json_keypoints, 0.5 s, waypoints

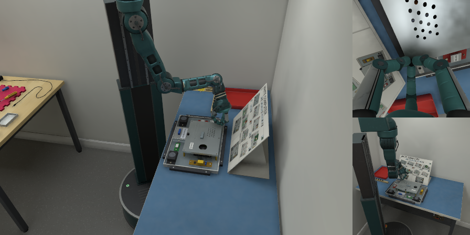R 187 375 69, 0 1 -100, -98 -19 0, 7, tips 0 -11 150, 9 5 150, -11 7 151. Base. Camera 1258 -176 1043, -76 21 -62, 30 95 -5
{"arm": {"points": [186.8, 374.7, 188.8, 199.7, 377.8, 68.8, 173.7, 372.8, 68.8], "thumb": [0.0, -10.7, 150.1], "index": [9.4, 5.4, 150.2], "middle": [-11.4, 6.6, 151.1]}, "base": [0.0, 0.0, 0.000]}

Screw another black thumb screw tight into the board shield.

{"arm": {"points": [187.4, 376.1, 188.9, 197.3, 375.0, 68.9, 177.4, 377.3, 68.9], "thumb": [0.0, -10.0, 150.3], "index": [8.5, 4.5, 150.3], "middle": [-9.9, 5.3, 150.8]}}
